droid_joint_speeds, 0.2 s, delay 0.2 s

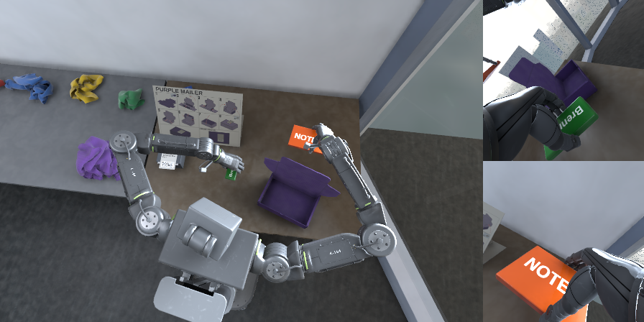R joints 121 62 -108 107 86 -58 49, 552 -236 362, 5 21 -98, 100 6 6, 81, tips 13 -12 102, 17 87 105, 3 86 105, -10 85 102, -23 90 84. L joints 92 49 -104 124 92 -38 -23, 400 47 182, 11 -7 -99, 2 100 -7, 43, tips 14 -9 105, 18 -65 105, 3 -64 105, -11 -64 102, -23 -62 92. Torso joints 732. Base. Camera 22 -118 1374, 33 11 -94, 30 -95 -1

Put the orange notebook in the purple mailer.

[-0.01, -0.02, 0.00, -0.02, 0.00, 0.01, -0.01, 0.12, 0.000, 0.000, 0.000, 0.000, 0.000, 0.000, 0.000, 0.000, 0.000, 0.000, 0.000, 0.000, 0.000, 0.000, 0.000, -0.01, -0.01, 0.00, -0.02, 0.02, 0.00, -0.03, 0.65, 0.000, 0.000, 0.000, 0.000, 0.000, 0.000, 0.000, 0.000, 0.000, 0.000, 0.000, 0.000, 0.000, 0.000, 0.000, 0.000, -0.106, 0.054, -0.29]
